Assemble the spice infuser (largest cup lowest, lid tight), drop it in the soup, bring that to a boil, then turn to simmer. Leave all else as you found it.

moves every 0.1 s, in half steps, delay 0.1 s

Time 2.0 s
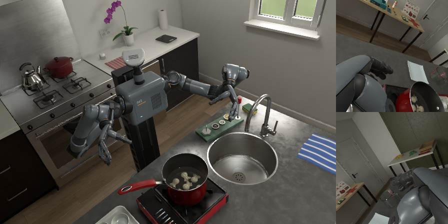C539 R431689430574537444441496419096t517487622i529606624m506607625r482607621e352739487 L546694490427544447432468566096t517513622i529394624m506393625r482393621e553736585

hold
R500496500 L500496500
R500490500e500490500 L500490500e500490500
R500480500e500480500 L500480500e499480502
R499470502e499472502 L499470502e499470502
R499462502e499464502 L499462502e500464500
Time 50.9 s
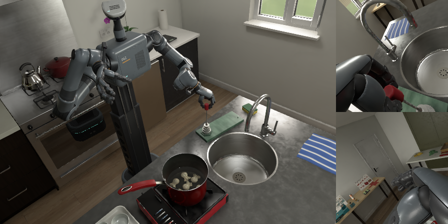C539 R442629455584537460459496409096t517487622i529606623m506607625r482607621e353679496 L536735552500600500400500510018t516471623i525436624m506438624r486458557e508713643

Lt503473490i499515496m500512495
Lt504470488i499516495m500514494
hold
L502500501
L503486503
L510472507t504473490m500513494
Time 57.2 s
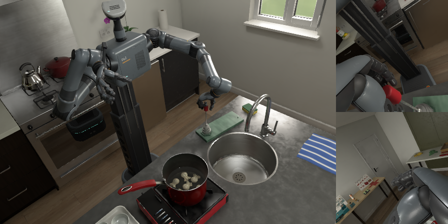C539 R443629455584537460459496409096t517487622i529606623m506607625r482607621e353679496 L536738553500600501588501452036t516480624i526426624m506427624r487459561e529675619

L500500500498470499500
L499500502498444499500r500500502e511498544
L498500504498420499500
L498500504500402500500
L498500505500396500500e507496597
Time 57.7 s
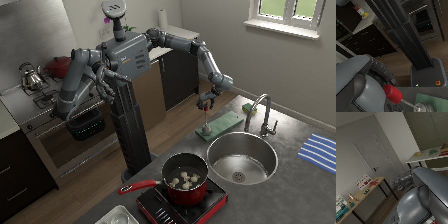C539 R443629455584537460459496409096t517487622i529606623m506607625r482607621e353679496 L536738553501600500600499498036t517480623i526427624m506426624r487460566e532675633

L497498503498396499500
L497498501498394499500
L496500498498398499500e492474593
L496500498498404499500
L498500499500410500500
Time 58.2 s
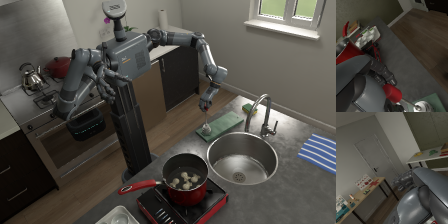C539 R443629456584537460459496409096t517487622i529606623m506607625r482607621e353679496 L536738554501600501559499581036t517480623i526427624m506426624r487460567e531670657

L499500497498416499500
L497500497498418499500e485512539
L495500496498418499500
L499500497498414499500
L500498496499410497500
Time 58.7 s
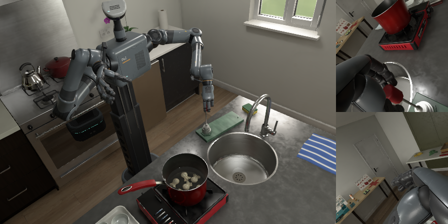C539 R443629456584537460459496409096t517487622i529606623m506607625r482607621e353679496 L535738553499600501484499599036t517480623i526427624m506426624r487460567e527674665

L500500496499402497500
L502500496499396497500
L503500497499394497500
L503498497502398496500
L501500498502416496500
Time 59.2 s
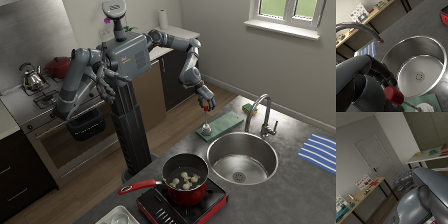C539 R443629456584537460459496409096t517487622i529606623m506607625r482607621e353679496 L536738553499600499416499554036t517480623i526427624m506426624r487460567e524689658

L500500500502438496500t500497500i500502500m500502500e491530441
L500500500503466499500t500495500i500504500m500504500
Li500504500m500504500
Lt500496500i500504500m500504500
Lt500496500i500504500m500504500
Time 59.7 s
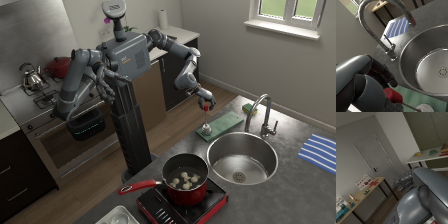C539 R442629455584537460459496409096t517487622i529606623m506607625r482607621e353679496 L536738552500600500400500510029t517476624i526431624m506430624r487460567e522697646

Lt500496500i500504500m500504500
Lt500501500i500504500m500504500
Li500504500m500505500
Li500504500m500499500
Li500504500
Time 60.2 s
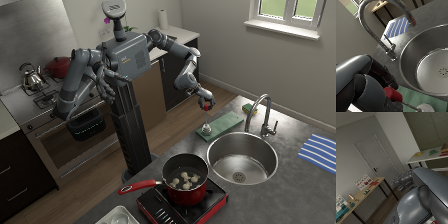C539 R443629455584537460459496409096t517487622i529606623m506607625r482607621e353679496 L536738552500600500400500510022t517476624i525437624m506436625r487460567e522697645

Li500505500
Lt501492498i500502499m500504499
Lt501483496i500505498m500509498r500500497
L500500500500504500500t502478494i499508497m500511497
L500500500500520500500t502479494i499510496m500509496r500500497
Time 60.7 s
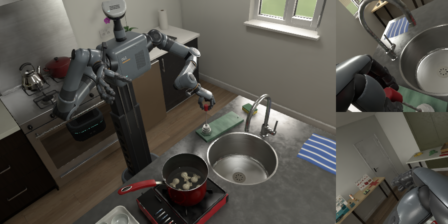C539 R443629455584537460459496409096t517487622i529606623m506607625r482607621e353679496 L536738552500600500401500510019t517473623i525439625m506437624r487460565e522697646

L497500501500540500500t502478493i499512496m500510496r500500497
L497500501499568502500r500500497
L495500502499594502500t502476493i499512496m500511496r500500497
L495500502499606502500t503473491i499513495m500512495r500500497e513430574
L494500504499606502500t503470489i499515494m500514494
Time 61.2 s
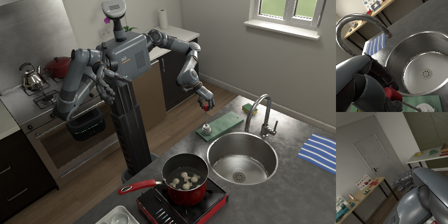C539 R442629455584537460459496409096t517487622i529606623m506607625r482607621e353679496 L535738552500600501423500564018t517472623i525439624m506437624r487460560e525685661

L494502504499604502500t504469487m500515493r500499498
L495502502499602502500t504469488i499516494r500499498e518418513
L497502503498592504500e525406487
L500502504500580504500e524420471
L502502505501574503500r500498499
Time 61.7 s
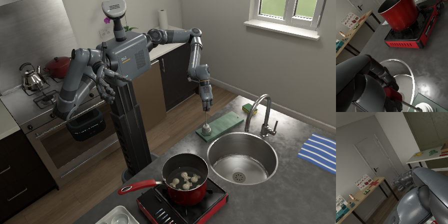C539 R442629456584537460459496409096t517487622i529606623m506607625r482607621e353679496 L534738553501600500504500600017t517472623i525439624m506437624r487459557e530664662

L500502504499576502500
L498502505499580502500
L498502505501588503500
L499502506502598501500
L500502504502606501500
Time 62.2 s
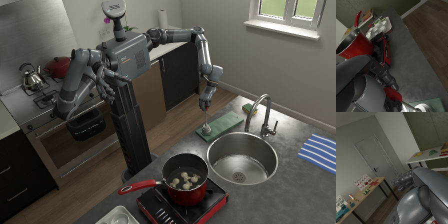C539 R442629456584537460459496409096t517487622i529606623m506607625r482607621e353679496 L534738554500600500572500570017t517472623i525439624m506437624r486457556e533667649

L503502503501608503500e504518403
L503502503501608503500
L505502504502606501500
L505502504501596498500
L503502503501572498500e492496444
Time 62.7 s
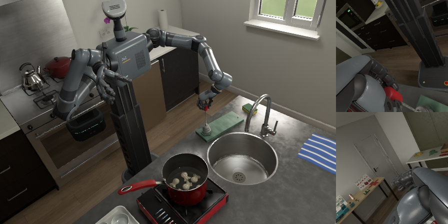C539 R443629455584537460459496409096t517487622i529606623m506607625r482607621e353679496 L534738555499600499599501488017t517472623i525439624m506437624r486457556e532671630

L503502503503546499500t502482495i499509497m500508497
Lt500498500i500501500m500501500
L502502501501506498500t500501500i500499500m500499500
Lt500501500i500499500m500499500
Lt500501500i500498500m500498500
